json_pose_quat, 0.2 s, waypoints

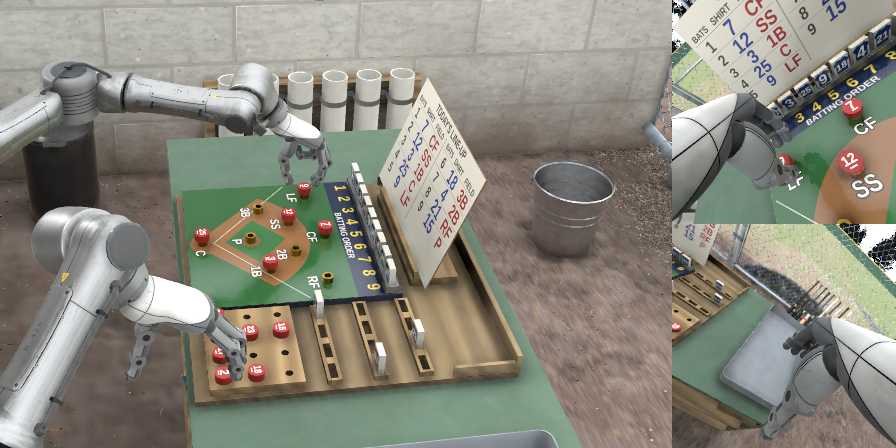R 494 -301 1190, 0 0 -100, 100 0 0, 104, tips 9 -10 133, 25 112 135, 7 113 135, -11 113 131. L 773 489 943, -1 0 -100, -100 -1 2, 36, tips 14 -25 134, 26 -76 136, 7 -77 136, -11 -44 71. Base. Camera 474 -1216 2039, 18 80 -57, 98 -18 5
{"right": {"position": [0.494, -0.301, 1.190], "rotation": [0.001, -0.707, -0.707, 0.001], "gripper": 0.104, "thumb": [0.009, -0.010, 0.133], "index": [0.025, 0.112, 0.135], "middle": [0.007, 0.113, 0.135], "ring": [-0.011, 0.113, 0.131]}, "left": {"position": [0.773, 0.489, 0.943], "rotation": [0.006, 0.711, -0.703, -0.004], "gripper": 0.036, "thumb": [0.014, -0.025, 0.134], "index": [0.026, -0.076, 0.136], "middle": [0.007, -0.077, 0.136], "ring": [-0.011, -0.044, 0.071]}, "base": [0.000, 0.000, 0.000]}

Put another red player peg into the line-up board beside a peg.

{"right": {"position": [0.493, -0.301, 1.190]}, "left": {"position": [0.757, 0.439, 0.943], "rotation": [0.008, 0.711, -0.703, -0.004], "gripper": 0.035, "thumb": [0.014, -0.025, 0.135]}}
